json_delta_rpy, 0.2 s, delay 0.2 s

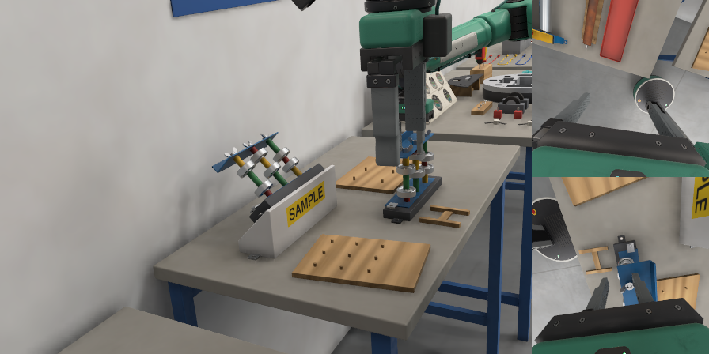R 570 -256 180, 0 0 -100, 99 -12 0, 44. L 392 580 453, 0 0 -100, 0 -100 0, 110. Base. Camera 264 1134 611, 43 -84 -32, -90 -43 -10

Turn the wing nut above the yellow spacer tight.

{"right": {"position": {"x": 6.9, "y": 2.8, "z": -1.8}}, "left": {"position": {"x": -0.3, "y": -0.9, "z": 0.5}}}
